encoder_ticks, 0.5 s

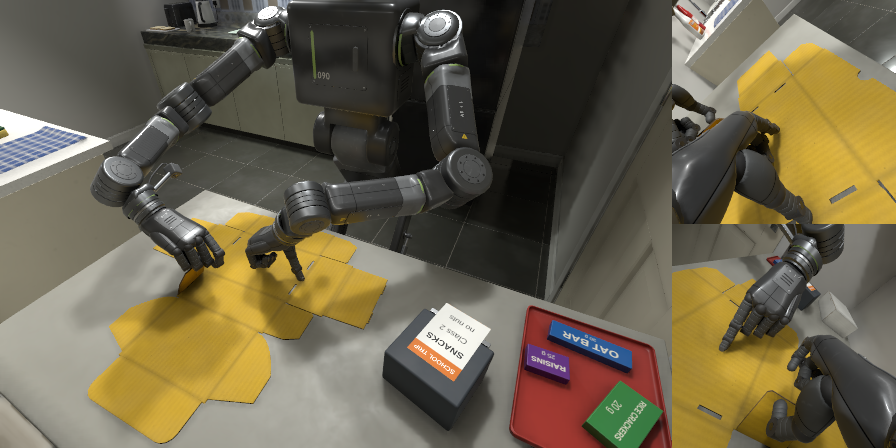R joints 66 17 -64 48 107 -70 -76, 561 -42 54, 0 20 -98, -5 98 20, 24, tips 16 20 105, 16 76 108, 6 44 74, -10 40 66, -21 39 60. L joints 50 26 -56 82 80 -71 -50, 466 55 12, 1 1 -100, -1 100 1, 72, tips 15 11 123, 15 -108 123, 6 -44 75, -10 -40 67, -21 -39 60. Torso joints 346. Base. Camera 861 432 537, -68 -39 -62, -48 88 -3
2795,2243,1319,2599,3265,1252,1183,24,16,20,105,16,76,108,6,44,74,-10,40,66,-21,39,60,2616,2347,1406,2984,2953,1245,1482,72,15,11,123,15,-108,123,6,-44,75,-10,-40,67,-21,-39,60,346,0,0,2048

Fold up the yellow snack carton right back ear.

2765,2170,1325,2503,3252,1282,1125,29,16,16,106,16,76,108,6,44,74,-10,41,66,-22,39,59,2604,2345,1405,2966,2960,1252,1457,58,12,-4,127,17,-107,123,6,-43,75,-10,-40,67,-21,-39,60,346,0,0,2047
